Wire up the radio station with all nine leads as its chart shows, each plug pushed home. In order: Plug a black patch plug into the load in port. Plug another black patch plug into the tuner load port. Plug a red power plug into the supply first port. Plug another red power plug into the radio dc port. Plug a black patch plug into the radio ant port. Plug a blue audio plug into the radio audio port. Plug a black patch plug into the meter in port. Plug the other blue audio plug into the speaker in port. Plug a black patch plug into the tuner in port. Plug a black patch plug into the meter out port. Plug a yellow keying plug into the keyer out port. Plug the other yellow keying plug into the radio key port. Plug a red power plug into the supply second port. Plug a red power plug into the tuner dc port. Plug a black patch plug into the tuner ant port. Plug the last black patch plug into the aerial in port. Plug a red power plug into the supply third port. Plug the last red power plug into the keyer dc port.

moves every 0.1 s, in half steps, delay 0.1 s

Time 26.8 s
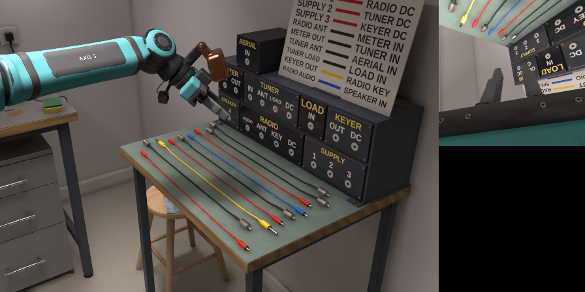C527 R507615518573568495506500600032

R616574510500542498500
R615574510500542498500
R615574510500542498500
R615574510499542498500
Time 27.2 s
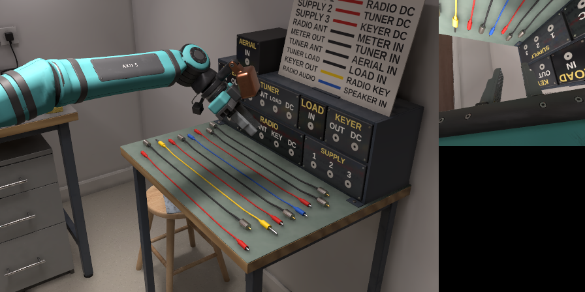C527 R525627520571567479528500596032

R617574511499542498500
R616574512499542498500
R613574512499540498500
R607576511499540498500
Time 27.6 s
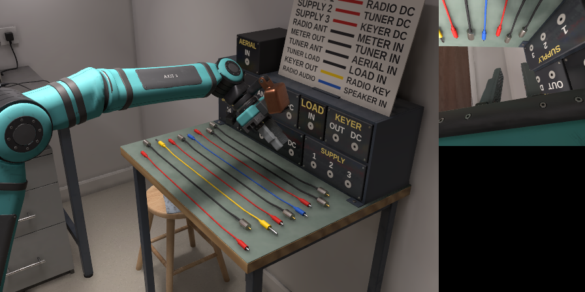C527 R543639522565567464549500587032

R599578510499536498500
R577576509499528498500
R556570506499520498500
R530548501
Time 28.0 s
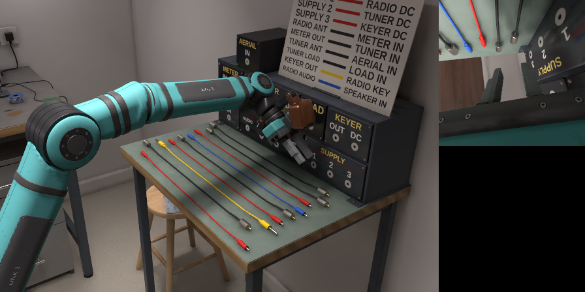C527 R559651524556567451565500576032

hold
R503508500500502500500
hold
hold
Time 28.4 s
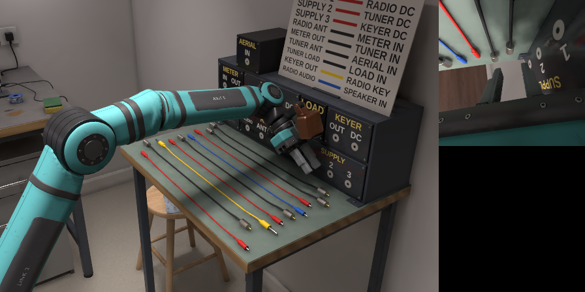C527 R563657524554566448569500572032

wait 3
R497496500
hold
hold
R488502481
R485512464501502499500
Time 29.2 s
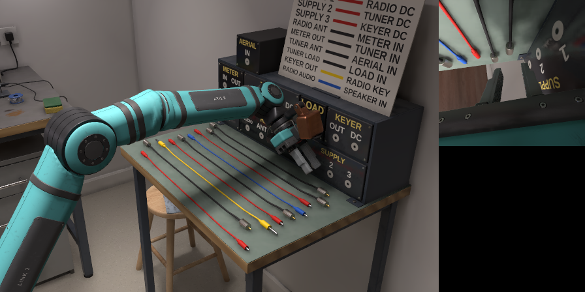C527 R563658525554566448569500572032

R505522462
R535532472
R548550487
R543560492
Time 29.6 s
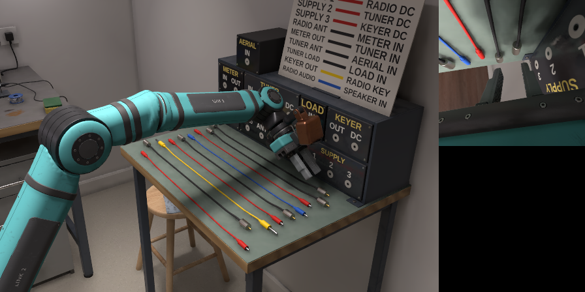C527 R564660520554566448570499572032

R526554492
R513542493
R504526496
hold
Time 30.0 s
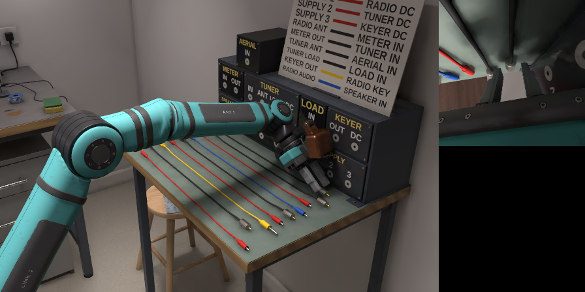C527 R569669519554567448570500572032

hold
hold
hold
R499498499500500500468
hold
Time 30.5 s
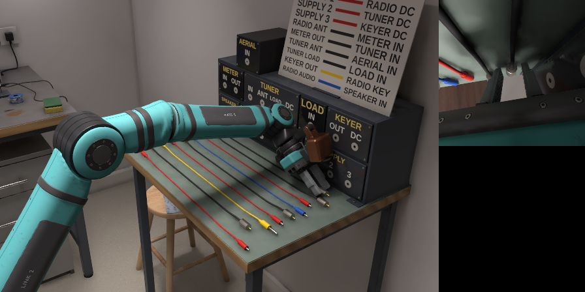C527 R570671519554567448570500572032

hold
hold
R493482498500498500500
R483454494500496500500
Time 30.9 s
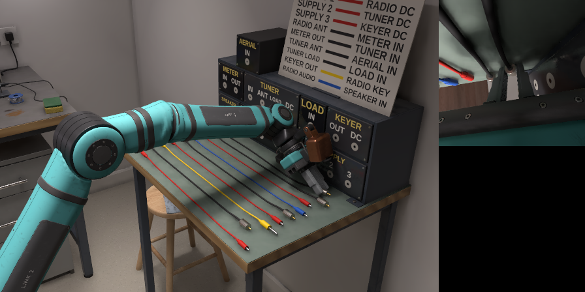C527 R570671518554566448570500572017

R472432494500486500500
R465422498500474500500
R463430507500462500500
R469442516500454500500
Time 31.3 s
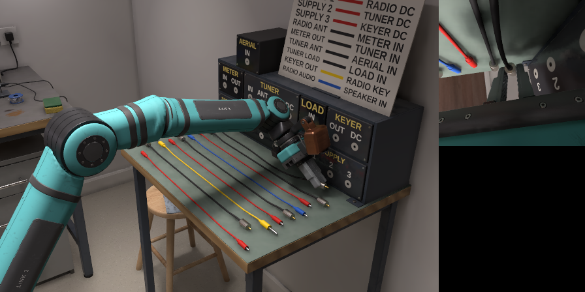C527 R567664518556567451566500575016

R474452523502452499500
R479458526502450499500
R480460528502450499500
R481460530500450500500
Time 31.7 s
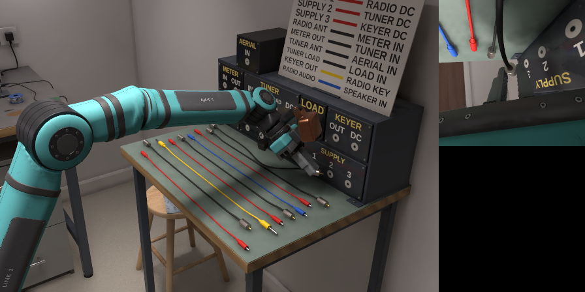C527 R563656521567567466545500589016

R480462530500452500500
R481460532500452500500
R479462531500450500500
R478460531502450500500
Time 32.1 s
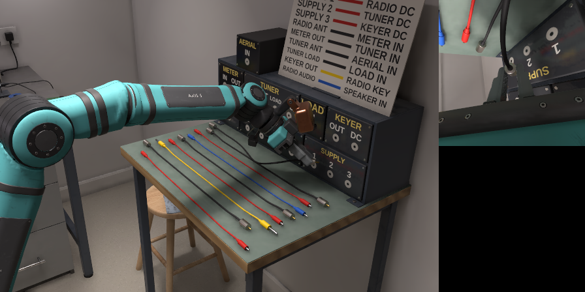C527 R560650526573567484521500598016

R478460529502450498500
R478460530502450500500
R478462530500450500500
R476460531500450500500
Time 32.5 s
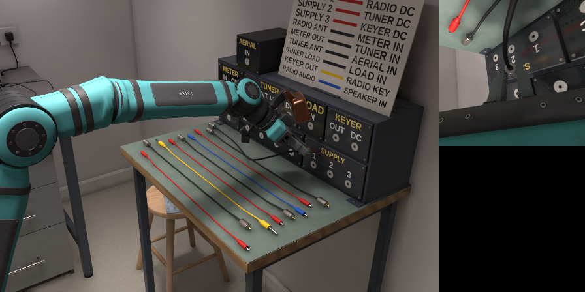C527 R557645530575566504494500600016

R476462531500450500500
R476460530502450500500
R481462532502452501500
R488466536501454498500
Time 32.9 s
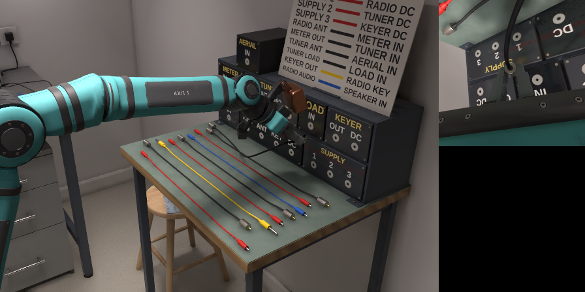C527 R554639535571567524468500595016

R503474540501460498500
R520484541501470498500
R526492535
R520498524500490500500
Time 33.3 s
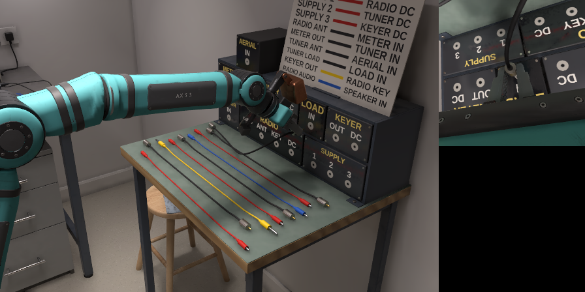C527 R553635541564566539448500585016

hold
R501496503
hold
hold
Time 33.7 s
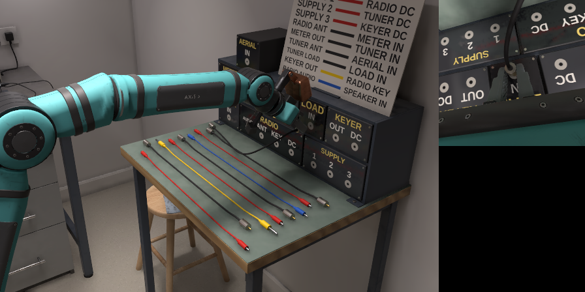C527 R556635544562566542444500583016

R507498504
R512498508501502498500
R517498511
R515498510
R513496509
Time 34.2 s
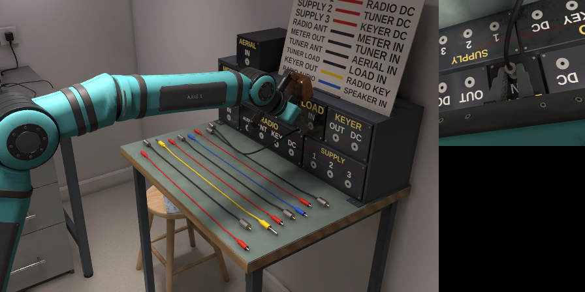C527 R558636545563566541445500583016

R513498509
R515500510
R518500512
R520500513
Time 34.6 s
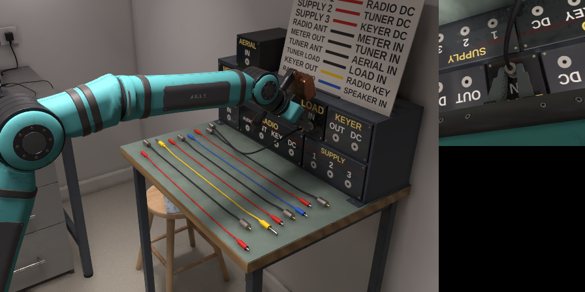C527 R560635546562566541445500583016

R522502514
R520502513
hold
R507498504
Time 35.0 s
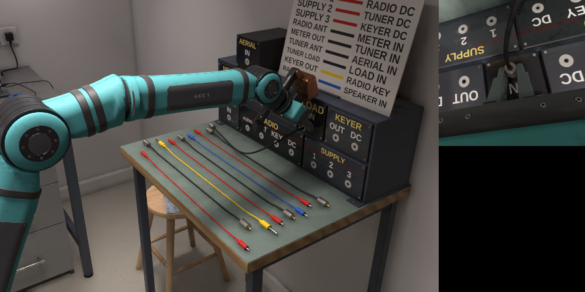C527 R561636547562567541445500583016

R502498501
R500496500
hold
hold
hold
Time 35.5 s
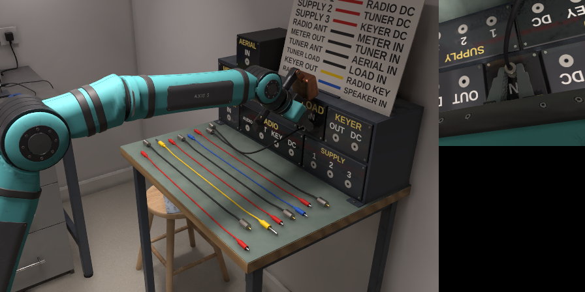C527 R561636547562567541445500583016

R497496498500500500500
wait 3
R497496498500500500515
hold
hold
